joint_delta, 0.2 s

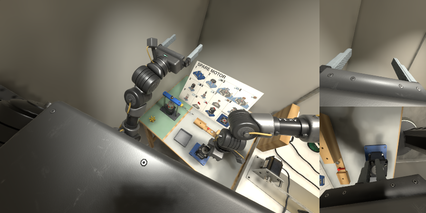R joints 78 20 -116 121 -69 -25 105, 352 -153 115, 0 0 -100, -99 10 0, 15. L joints 15 -2 -9 140 -14 -52 -162, 544 138 522, 93 -30 20, -32 -95 7, 110. Torso joints 928. Base. Camera 112 31 769, 48 24 -85, 44 -90 0

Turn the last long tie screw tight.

R514493475500525501181501 L498500500499500502499500 T501 B500500500
